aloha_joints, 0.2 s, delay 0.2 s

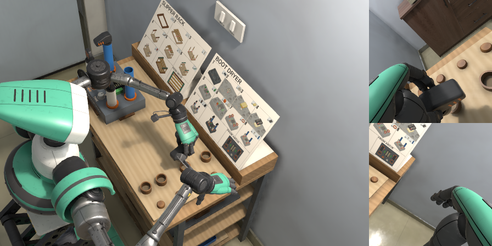R joints 57 105 -21 115 100 -74 20, 431 -412 1104, 0 0 -100, 100 0 0, 96, tips 15 -12 123, 21 106 124, 4 106 125, -13 107 122, -28 104 102. L joints 100 17 -92 76 111 -57 -37, 528 -96 908, 0 0 -100, 0 100 0, 32, tips 15 -21 124, 24 -68 125, 6 -68 125, -10 -41 58, -21 -40 52. Torso joints 202. Base. Camera -104 -943 2378, 38 51 -77, 84 -54 5
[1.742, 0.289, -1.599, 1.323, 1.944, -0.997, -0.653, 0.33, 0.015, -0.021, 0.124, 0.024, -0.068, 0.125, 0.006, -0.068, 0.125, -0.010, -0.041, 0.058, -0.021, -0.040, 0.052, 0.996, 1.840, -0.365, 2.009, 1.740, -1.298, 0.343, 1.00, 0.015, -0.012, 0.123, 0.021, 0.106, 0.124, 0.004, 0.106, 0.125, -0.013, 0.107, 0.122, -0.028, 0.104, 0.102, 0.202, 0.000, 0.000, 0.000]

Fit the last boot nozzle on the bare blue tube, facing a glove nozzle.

[1.796, 0.546, -1.541, 1.499, 2.007, -1.113, -0.699, 0.18, 0.018, -0.050, 0.115, 0.022, -0.052, 0.121, 0.005, -0.053, 0.120, -0.010, -0.042, 0.057, -0.021, -0.041, 0.051, 0.996, 1.842, -0.375, 2.012, 1.738, -1.291, 0.342, 1.00, 0.015, -0.012, 0.123, 0.021, 0.106, 0.124, 0.004, 0.106, 0.125, -0.013, 0.107, 0.122, -0.028, 0.104, 0.102, 0.204, 0.000, 0.000, 0.000]
